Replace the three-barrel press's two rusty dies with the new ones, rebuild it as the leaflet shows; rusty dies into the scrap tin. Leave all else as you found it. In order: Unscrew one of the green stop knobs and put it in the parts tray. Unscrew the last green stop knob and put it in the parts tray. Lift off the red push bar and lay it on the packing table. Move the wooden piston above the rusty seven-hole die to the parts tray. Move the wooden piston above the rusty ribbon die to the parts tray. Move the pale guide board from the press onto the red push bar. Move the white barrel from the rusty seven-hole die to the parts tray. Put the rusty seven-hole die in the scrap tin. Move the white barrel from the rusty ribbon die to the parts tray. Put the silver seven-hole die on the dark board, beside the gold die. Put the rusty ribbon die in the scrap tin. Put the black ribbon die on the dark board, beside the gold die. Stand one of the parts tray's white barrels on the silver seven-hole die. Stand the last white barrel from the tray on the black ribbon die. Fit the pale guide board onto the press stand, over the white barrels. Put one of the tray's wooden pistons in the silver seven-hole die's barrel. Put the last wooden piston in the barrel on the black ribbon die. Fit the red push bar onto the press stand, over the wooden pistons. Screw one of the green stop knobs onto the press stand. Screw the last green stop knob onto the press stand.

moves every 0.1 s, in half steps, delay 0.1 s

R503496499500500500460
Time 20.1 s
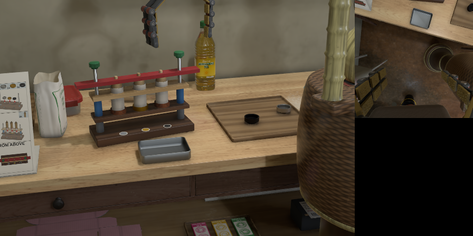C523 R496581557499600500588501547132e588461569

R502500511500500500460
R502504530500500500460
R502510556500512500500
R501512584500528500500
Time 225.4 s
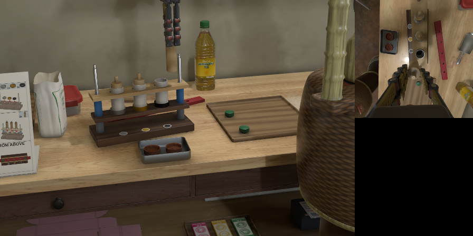C523 R485607667501600500464501593032e561484614

R466524516
R489518507
R500508500
hold
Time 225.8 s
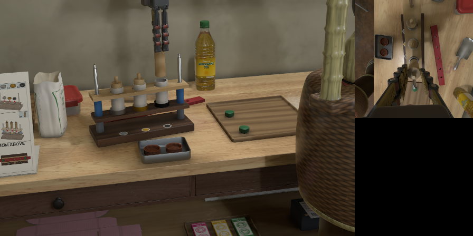C523 R478612671500600500464500593032e554491618

hold
hold
hold
R504508500
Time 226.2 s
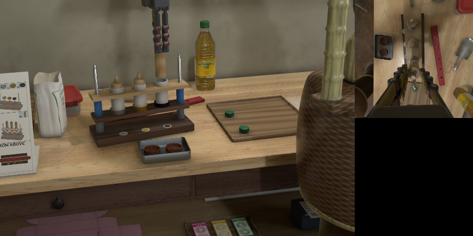C523 R478613671500600500464500593032e554491618

R506520499
R505528496
R504532498
R503546499
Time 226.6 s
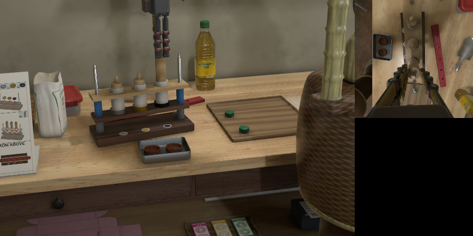C523 R478617671500600500464500593032e552493619

R503560499
R504566498
R501560498
R504548498
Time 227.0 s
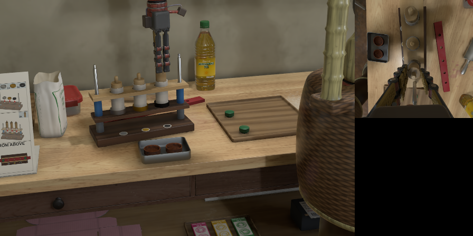C523 R478631671501600500464500593032e549499621

R504530498502500501516
R504512498
R503500499
hold
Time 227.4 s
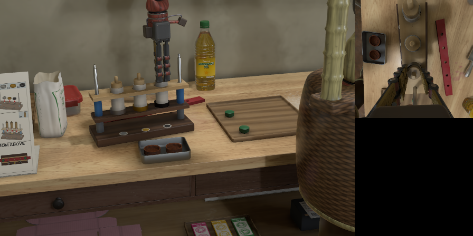C523 R478637670500600500464500593033e547503622

hold
R503496499
hold
hold
hold
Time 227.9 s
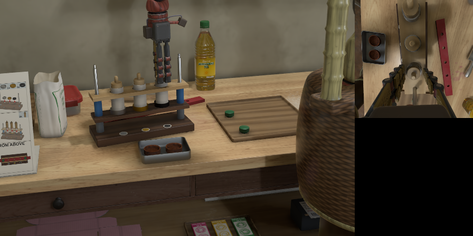C523 R478638670500600500464500593049e547503623

R503474499
R502452501500500500507
R499430509
R501428517
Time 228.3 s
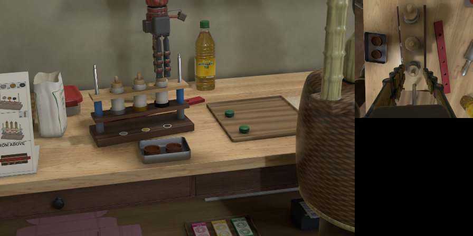C523 R478632671500600501464500593049e548500622

R493444538
R488474556
R483512575498496499500
R482538584499494502500
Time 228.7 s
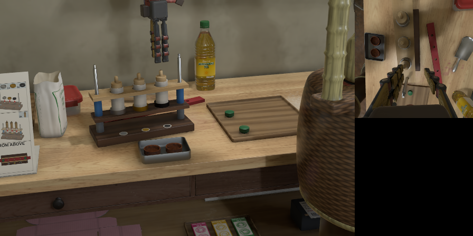C523 R476623680500600500464500593056e549499624

R487564577499492502500
R490578567502492501500
R493588555502490501500
R494590551503488502500
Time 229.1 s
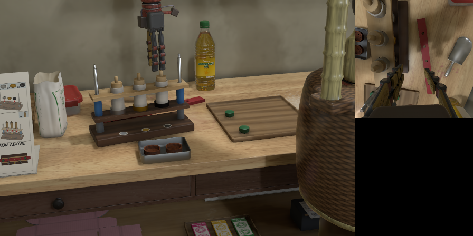C523 R472637696501600499459501591056e544515635

R493592548503488502500
R494596546503490502500
R495598542501490503500
R499594532501492503500
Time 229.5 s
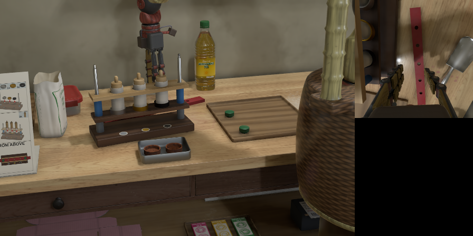C523 R470657707501600499452501587056e540535643

R500574519
R501550506
R503522499
hold
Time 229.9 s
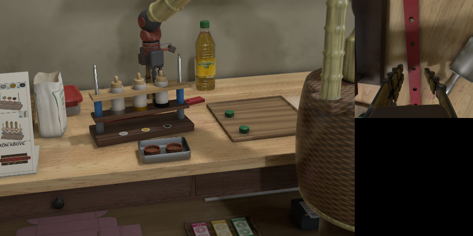C523 R470672710501600499449501586056e538551647

hold
hold
hold
hold
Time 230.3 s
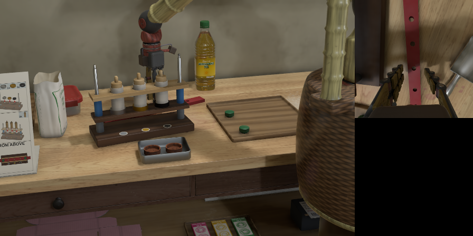C523 R470672710500600500449500586056e538552647

R503514499
R504532498
R504544498
R503534499
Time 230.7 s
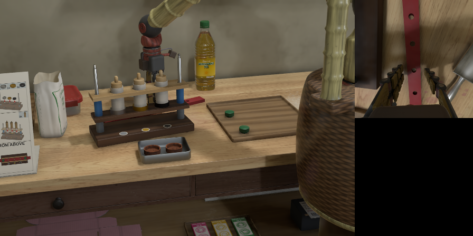C523 R470677710500600499449501586056e538556648

R504518498
hold
hold
R504496498502500501472
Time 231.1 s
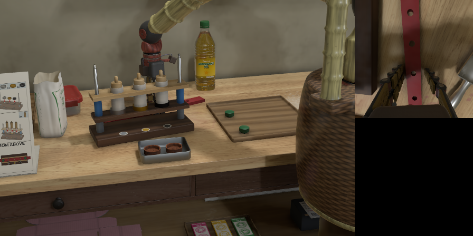C523 R470681710500600500449500586056e538560648

hold
hold
hold
hold
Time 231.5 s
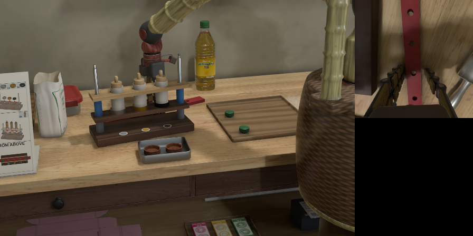C523 R470681710500600500449500586055e538559648

hold
hold
hold
hold
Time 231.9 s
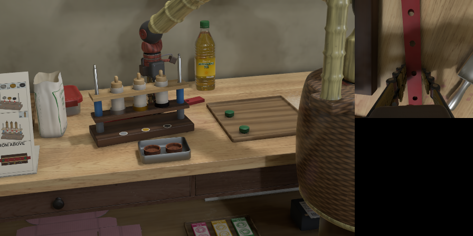C523 R470681710500600500449500586037e538559648

hold
hold
hold
R504478498
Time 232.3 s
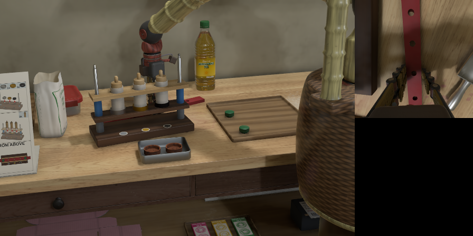C523 R470681710500600500449500586037e538559648

R502458497
R499426490500500500500
R499408476498502499500
R496396465500504500500
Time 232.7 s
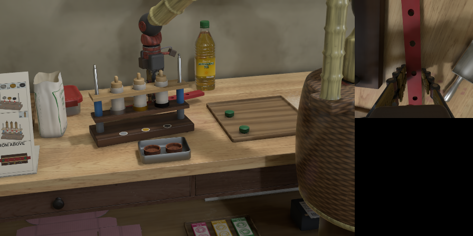C523 R469672709499600500449499586037e538552647

R496396457498506499500
R496398455498508499500
R493400455498508499500
R491398454498508499500
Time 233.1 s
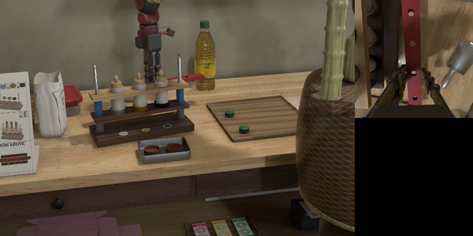C523 R468651701499600501454499589037e539532641

R493400451498510499500
R495400452498510499500
R494400449498506499500
R493402448498504499500
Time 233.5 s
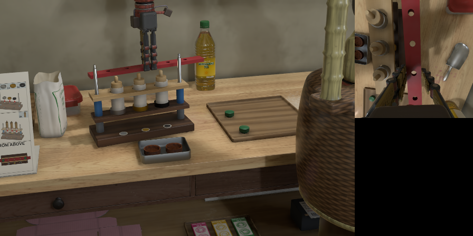C523 R466631691499600500459499591037e541516633

R492406445498506499500
R489412439500506500500
R489424431500504500500
R489454424498504499500
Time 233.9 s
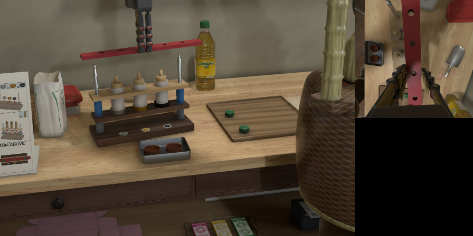C523 R464613679499600501463499593037e544503624

R489484427
R491510442
R495516463500500500500
R502518482
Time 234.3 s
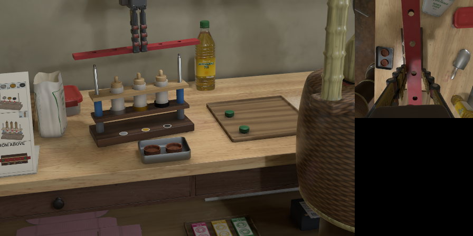C523 R461611666500600500464500593037e544498617

R503510495
hold
R504496498
hold
